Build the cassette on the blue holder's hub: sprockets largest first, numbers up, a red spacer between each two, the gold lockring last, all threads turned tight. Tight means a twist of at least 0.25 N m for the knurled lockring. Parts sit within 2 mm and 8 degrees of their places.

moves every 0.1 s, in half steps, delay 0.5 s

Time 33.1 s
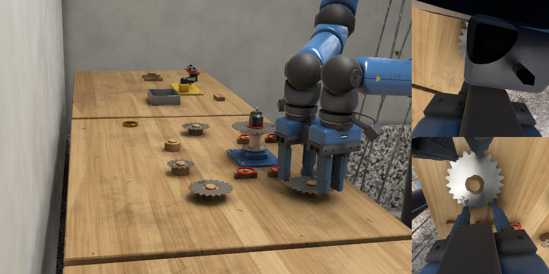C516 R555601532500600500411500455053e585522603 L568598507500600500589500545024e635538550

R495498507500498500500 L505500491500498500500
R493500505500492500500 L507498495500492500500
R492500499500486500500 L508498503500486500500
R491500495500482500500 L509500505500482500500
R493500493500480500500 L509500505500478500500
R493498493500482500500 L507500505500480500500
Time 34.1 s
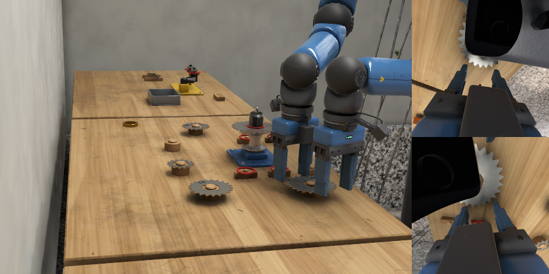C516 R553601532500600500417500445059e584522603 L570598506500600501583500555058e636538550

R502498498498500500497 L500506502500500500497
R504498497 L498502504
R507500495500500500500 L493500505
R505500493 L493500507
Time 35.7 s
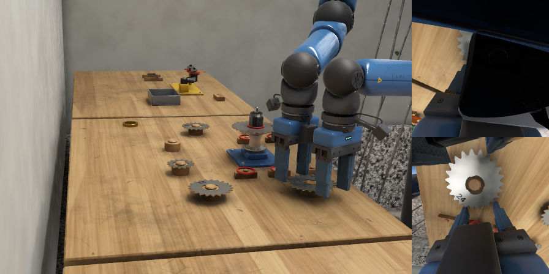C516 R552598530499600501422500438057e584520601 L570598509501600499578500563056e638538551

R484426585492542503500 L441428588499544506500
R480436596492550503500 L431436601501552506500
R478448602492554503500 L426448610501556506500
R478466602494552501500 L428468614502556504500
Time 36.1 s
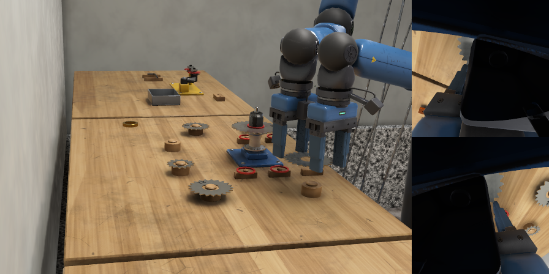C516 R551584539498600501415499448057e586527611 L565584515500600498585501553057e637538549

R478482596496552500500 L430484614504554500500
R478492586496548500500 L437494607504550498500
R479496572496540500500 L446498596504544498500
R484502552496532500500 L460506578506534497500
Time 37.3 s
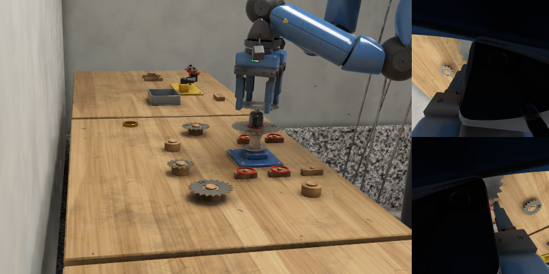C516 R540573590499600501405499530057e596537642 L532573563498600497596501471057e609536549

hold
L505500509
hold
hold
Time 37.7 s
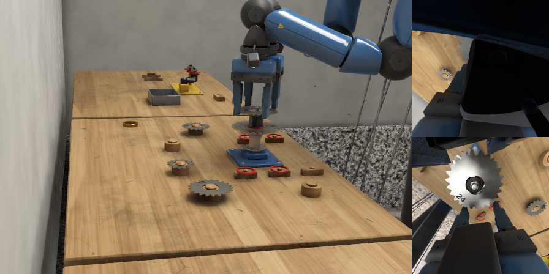C516 R540575590501600502405500531057e596537642 L532575563499600499595500470057e608536549

R495496489496498502500 L505502509
R495500489 L507504509502500498500
R495502489 L507506507502498498500
R495504489496498503500 L505510509504500498500
R495506489 L505512509
R495508489 L505510509
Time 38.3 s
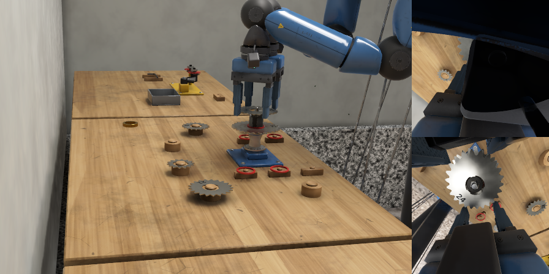C516 R540575590501600502405500531057e596537642 L532575564499600499595500470057e608536549

R495508489 L505510509
R495506491 L503512508
R495506491 L503512508
R495508491 L505510509
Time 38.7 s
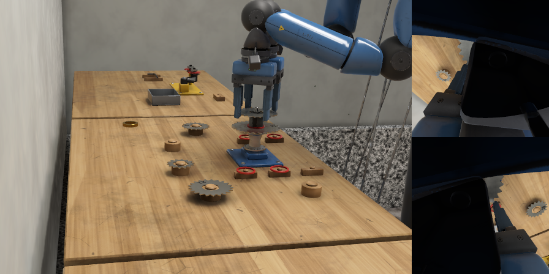C516 R540577590501600502404500529057e596537642 L532577563499600499596500471057e609536549

R495508489496500502500 L505510509
R495508489 L505512509
R495506491 L503512508
R495506491 L503510508
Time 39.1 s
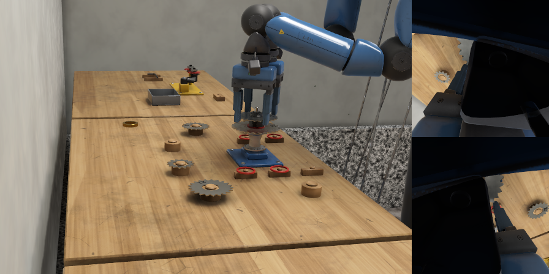C516 R540579590501600502404500529057e596538643 L532579563499600499596500471057e609536549

R495508489 L505510509
R495508489 L505510509
R495504489 L503508508
hold
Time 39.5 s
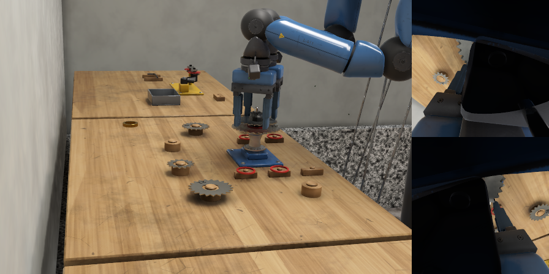C516 R540582590501600502404500529057e597538643 L532582563500600499596500471057e610536549

hold
hold
R497498494496500502514 L503500506504502498514
R497498496 L502500504
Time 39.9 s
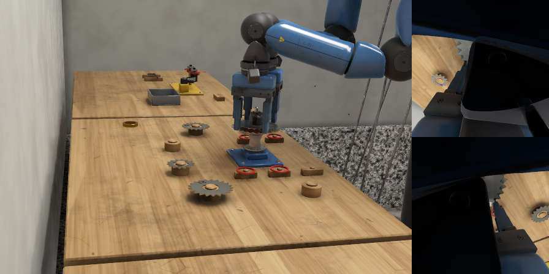C516 R540584590501600502404500529057e597538643 L532584563500600499596500471057e610536549

R498498500 L502500500
R500498504 L500500496
R503498508 L497500492500500500500
R505498511498502500500 L495498487500498500500
R508494519500512500500 L492492481500488500500
R515490528500524500487 L487484470500474500523
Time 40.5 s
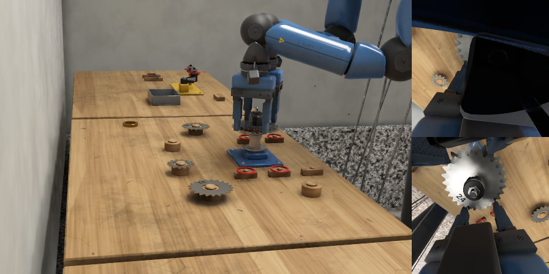C516 R540584590501600501404500529057e597538643 L532584563500600500596500471062e610536549

R525488543500542500500 L478480451500454500500
R533492558500558500500 L470482432500434500500
R536512567500564500500 L464490417500418500500
R536536567500564500500 L457496406500408500500
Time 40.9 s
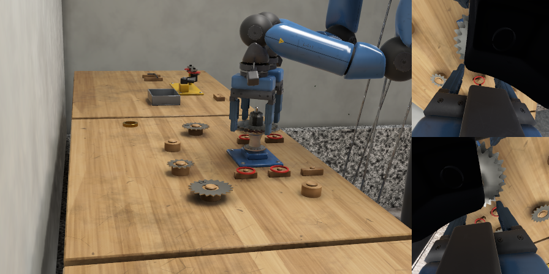C516 R541584592500600500405500531071e599538645 L531584561500600500596500472071e609536548

R531546556502556500500 L454498400500404500500
R525546545502544500500 L454502398500402500500
R513534526500526500500 L457518402498406500500
R505520509500510500500 L460534411498414500500
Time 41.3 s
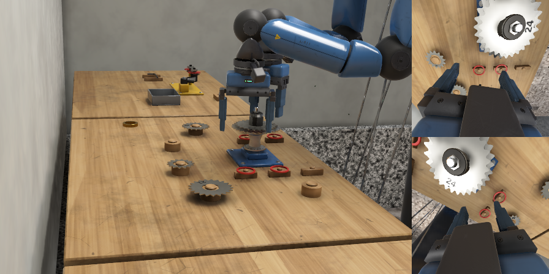C516 R546582601500600499418500558058e606538651 L527580551500600500600500506094e606535547

R502510502 L467548425500430502500
L474554445500446502500
L486544468498468500500
L493526487498486500500
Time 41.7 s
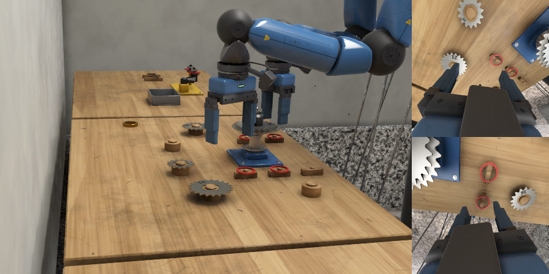C516 R553591614500600500450500587058e618537660 L517580529500600501570499571094e595532540

L498512498
hold
L502500502
hold
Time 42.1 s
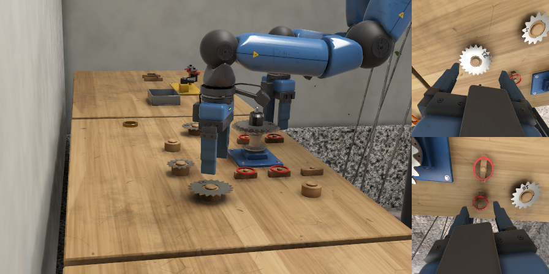C516 R553594615500600500454500589058e619537660 L509591511500600501519499598094e585526533

hold
hold
R500510500
R500520498
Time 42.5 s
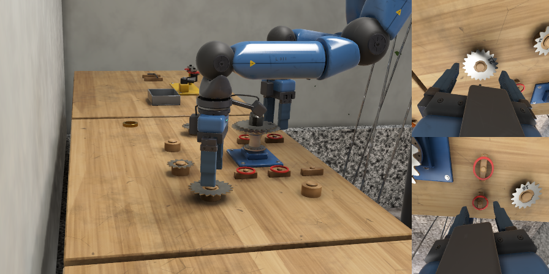C516 R553594615500600500454500589058e619537660 L509594510500600500515500599094e585526533

R500526498
R500528500
R500520500
R500512500
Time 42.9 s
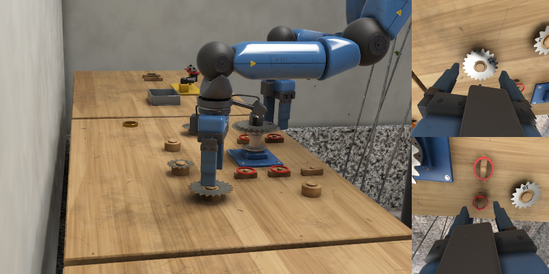C516 R553595615500600500454500589058e619537660 L509594510500600500515500599094e585526533

R500506500
hold
hold
R500500500500500500470
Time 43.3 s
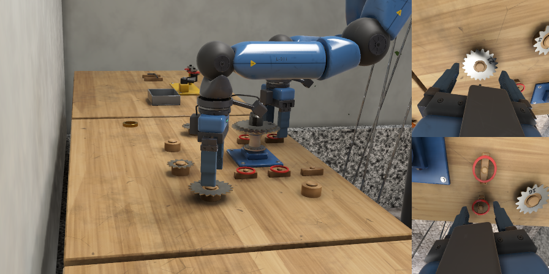C516 R553600614500600500454500589058e619537660 L509594510500600500515500599094e585526533

hold
hold
hold
hold
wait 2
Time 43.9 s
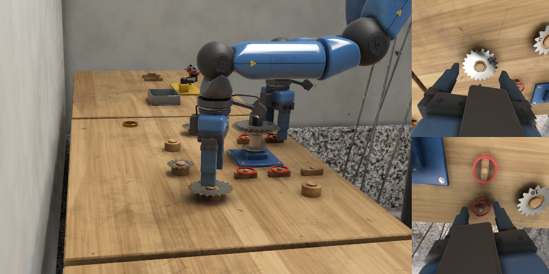C516 R553601614500600500454500589058e619537660 L509594510500600500515500599094e585526533

hold
R500482500
R499462494
R487438472
R474418447
R463406419498500502500
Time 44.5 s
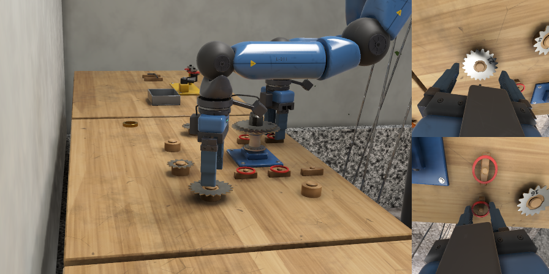C516 R553601614500600500454500589041e619537660 L509594510500600500515500599094e585526533

R456406400496500503500
R450416393
R452436397498500502500
R460476413498500500500
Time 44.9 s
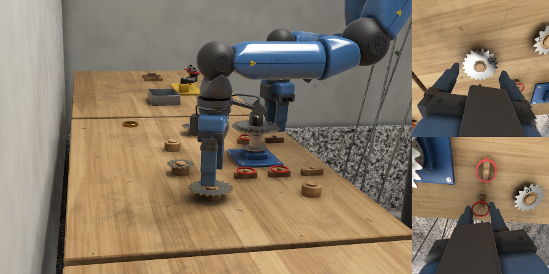C516 R551590610499600500454500589041e613538657 L509594511500600500515500599094e585526533

R472512434500500496500
R486524466502500496500
R495520489502500498500
R500512500
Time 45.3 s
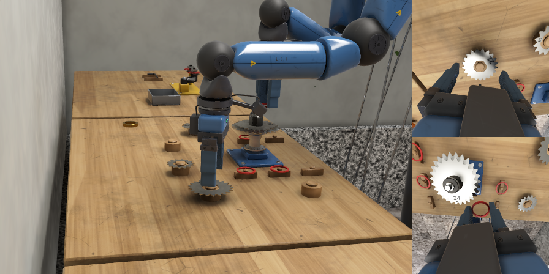C516 R541571588497600498454501589041e595537640 L509594510500600500515500599094e585526533

R502504502500500500500
R502500502
hold
hold
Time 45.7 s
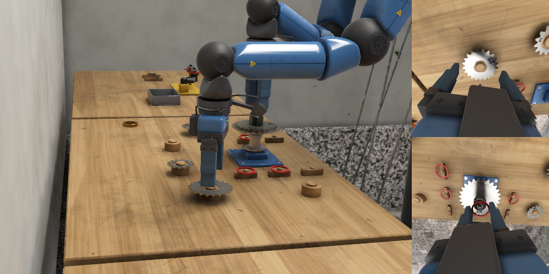C516 R536572576500600499454500589041e589535633 L509594510500600500515500599094e585526533

R500506500
R500512500
R500516500
R500520500 L500500500
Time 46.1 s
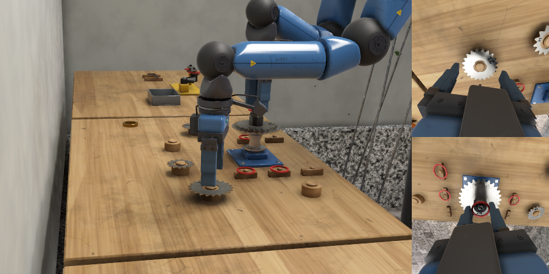C516 R536574576500600500454500589041e589535633 L509594510500600500515500599094e585526533

R502524500 L498508500
R502524500 L496516498
R500520500 L498522498
R500516500 L500524500
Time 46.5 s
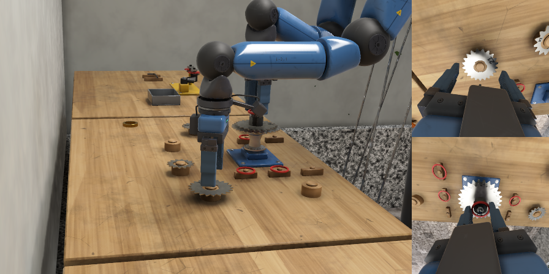C516 R536576576500600500454500589041e589535633 L509594510500600500515500599094e585526533

R500510500 L500518500
R500504500 L500510500500498502500
hold
R500500500 L502502500500500500500
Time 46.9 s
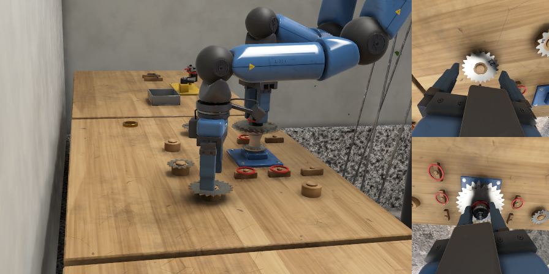C516 R536581576500600500454500589041e590536634 L508597510500600500515500599094e584525532

L500500500
R500500500500500500515 L500500500500500500481
hold
hold
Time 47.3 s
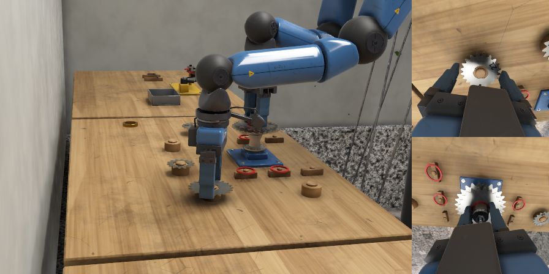C516 R536583576500600500454500589041e590536634 L508600510500600500514500599094e584525532

L500498502
hold
hold
hold
hold
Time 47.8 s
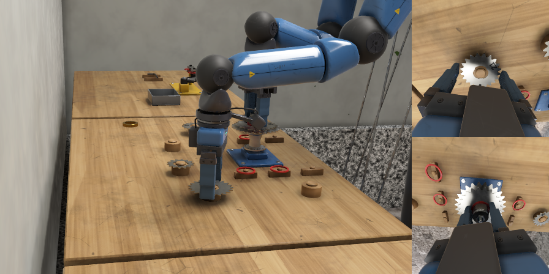C516 R536583576500600500454500589041e590536634 L508600510500600500515500599090e584525532

R500486500 L500484500
R500470500 L502464504
R500454502498500502500 L511442524
R499444506498500504500 L520424549500498500500
R487442525496498503500 L533410577500496500500
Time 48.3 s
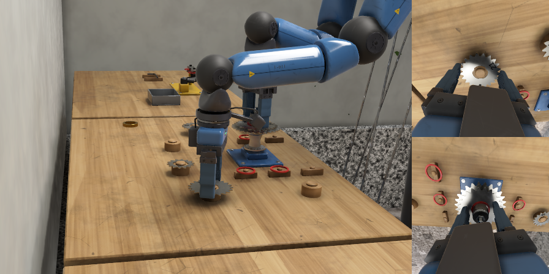C516 R536583576500600500454500589056e590536634 L508600510500600500515500599087e584525532

R472450545496496503538 L544406602500496502500
R458470567500494504500 L552416621500494502500
R443488586502492504500 L556428634502494504500
R431500601502490502500 L556452638503494504500
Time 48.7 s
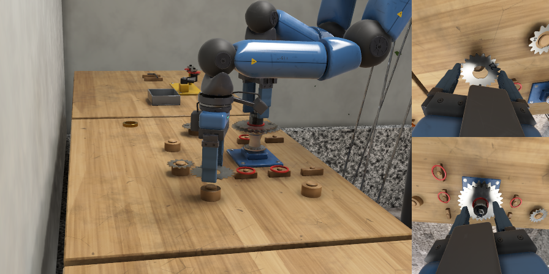C516 R535575576499600499454501589056e589535634 L509590514499600500514500599087e586527534

R427510608504488500500 L556478636504494502500
R424534610504488498500 L553496625502494500500
R425560608504490497500 L547508610502494498500
R431578601505490495500 L534526583502496496500
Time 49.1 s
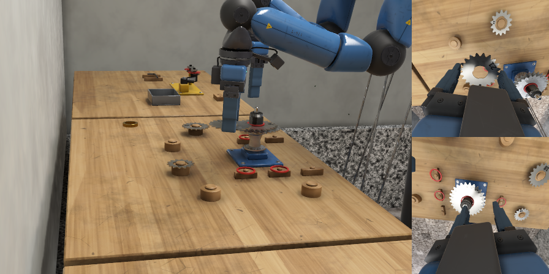C516 R526566591496600497450501586070e588536638 L521569541496600499510501599087e600534544

R441584588504492497500 L523538557501498492500
R456576565502494498500 L512534532501498492500
R471564543502496500500 L503522510500498496500
R485544520 L502510500500500498500
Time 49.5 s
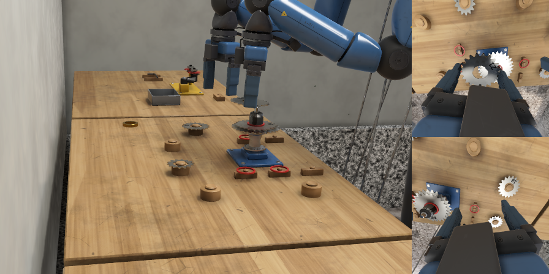C516 R512571612497600498443500582094e585536642 L531567566494600500506500600087e607536549

R495524505
R500510500
L500500500
hold
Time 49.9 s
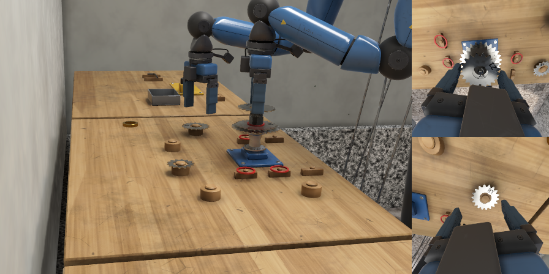C516 R500590630501600500438501579094e578534645 L536574576499600500504500600087e610536552

hold
hold
L502504500
L502512502
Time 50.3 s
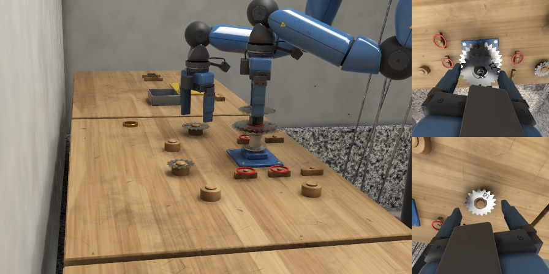C516 R499593631500600500438500579094e577534646 L536574576500600500504500600087e610536552

L502520502
L502524500
L500524500
L500520500
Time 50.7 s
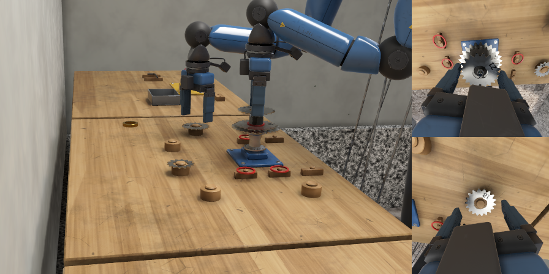C516 R499594631500600500438500579094e578534646 L536575576500600500504500600087e610536552

L500514500
L500508500500500500510
hold
hold
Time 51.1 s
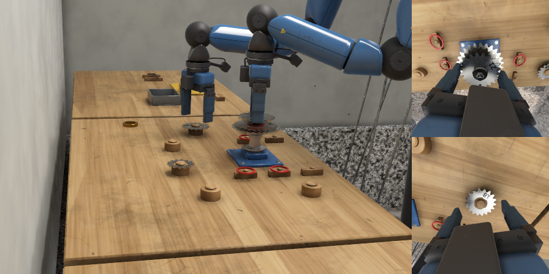C516 R499594631500600500438500579094e578534646 L536580577500600500504500600087e611536552

hold
hold
hold
hold
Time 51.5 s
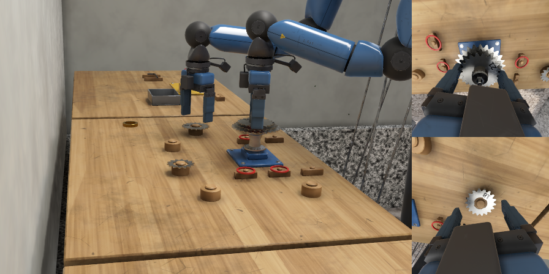C516 R499594631500600500438500579094e578534646 L536582577500600500504500600087e611536551

hold
L500486500
L502470496500500502500
L508454481501500506500
L517446460501500508465
L526448437501500506500
R502498500500498500500 L532464419500500504500
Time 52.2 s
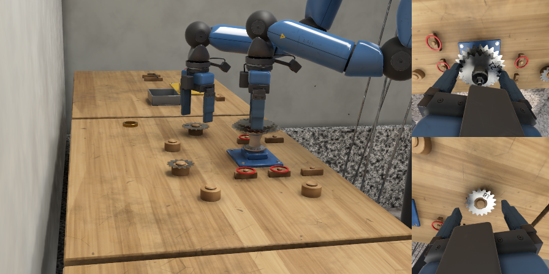C516 R499594631500600500438500579094e578534646 L536582577500600500504500600094e611536551

L535506414498500500500
R500500500 L535548414498500496500
L529574427497500494500
L521584446497500492500
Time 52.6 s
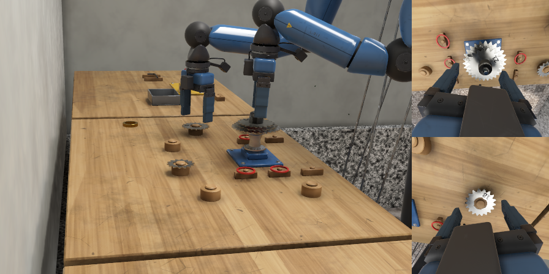C516 R499594631500600500438500579094e578534646 L538571570495600501504499600094e616537549

R500500500 L512578469499500494500
L503564490
L502542498
L502524500
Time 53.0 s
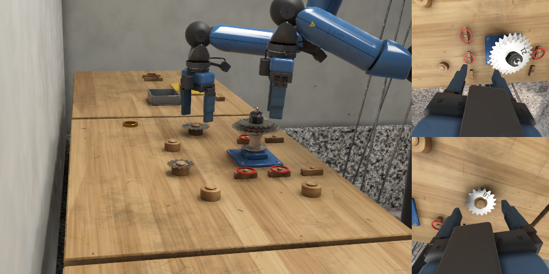C516 R499593631500600500438500578094e578534646 L546576551496600501504499600059e626538546

hold
L500502500
hold
hold
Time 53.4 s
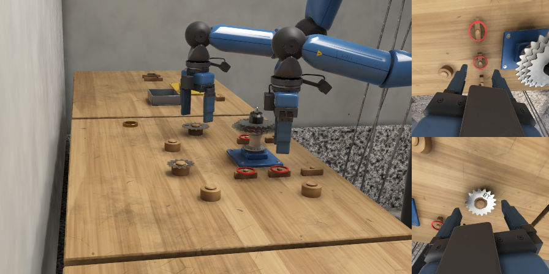C516 R499594631500600500438500578094e578534646 L548590546500600500504500600059e628538546

hold
L500508500500500498500
L498520500
L498526498
L500528498
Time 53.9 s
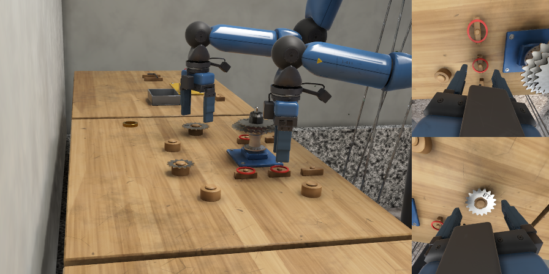C516 R499594631500600500438500578094e578534646 L548594546499600500504500600059e628538546

L500522500
L500514502
hold
hold
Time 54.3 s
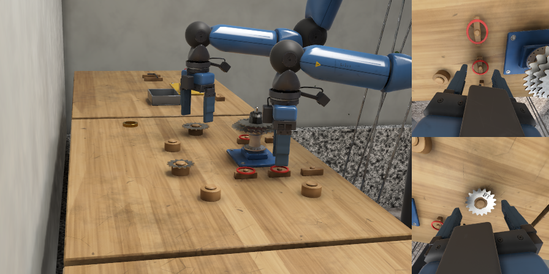C516 R499594631500600500438500578094e578534646 L548597546500600500504500600059e628538546

L500500500500500500469
hold
hold
hold
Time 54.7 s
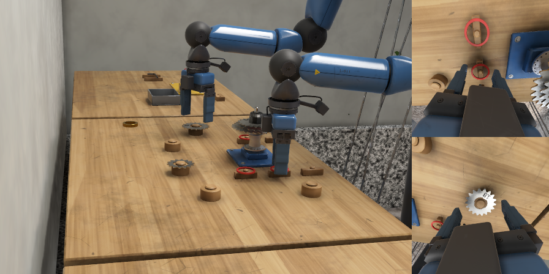C516 R499594631500600500438500578094e578534646 L548601546500600500504500600059e628538546

hold
hold
hold
hold
L500484500
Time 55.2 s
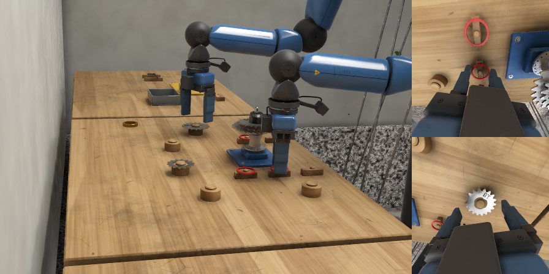C516 R499594631500600500438500578094e578534646 L548601546500600500504500600041e627538546

L500468500
L502448500
L499430506
L491418525500500502500
L482412546500500504500
L474416567501500506500
